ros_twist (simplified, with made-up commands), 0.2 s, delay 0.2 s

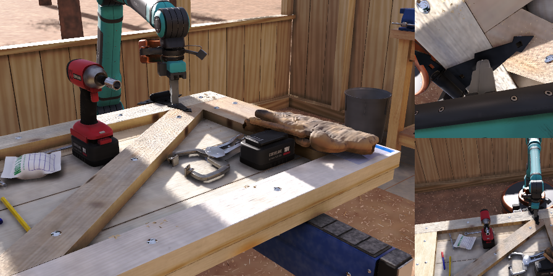R 816 -134 899, 0 0 -100, 94 -34 0, 0. Camera 1966 -897 1292, -74 57 -35, 61 79 -2

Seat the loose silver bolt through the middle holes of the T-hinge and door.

twist: {linear: {x: 0.001, y: 0.004, z: 0.000}, angular: {x: 0.00, y: 0.00, z: 0.00}}
gripper: {position: 0.000}
